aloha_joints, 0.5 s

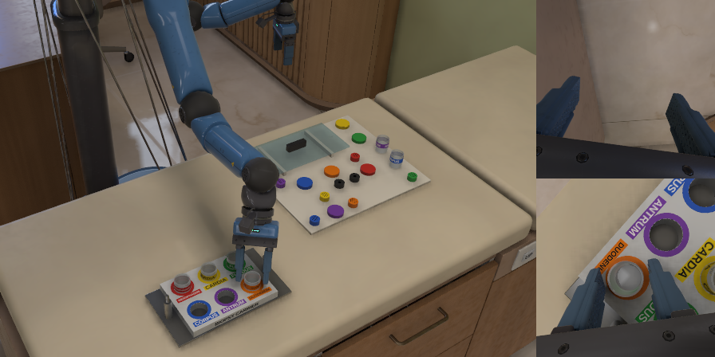R joints 79 37 65 -17 -77 -147, 140 -875 832, -20 -46 -87, -92 39 0, 48. L joints -18 22 93 0 -115 18, 529 67 816, 0 0 -100, 0 100 0, 94. Torso joints 598. Base. Camera -171 -1821 1925, 26 73 -63, 95 -30 4
[-0.319, 0.382, 1.622, 0.000, -2.004, 0.319, 1.00, 1.386, 0.646, 1.137, -0.288, -1.346, -2.557, 0.51, 0.598, 0.000, 0.000, 0.000]

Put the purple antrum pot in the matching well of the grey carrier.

[-0.318, 0.381, 1.623, 0.000, -2.004, 0.318, 1.00, 1.381, 0.648, 1.189, -0.287, -1.398, -2.568, 0.51, 0.598, 0.000, 0.000, 0.000]
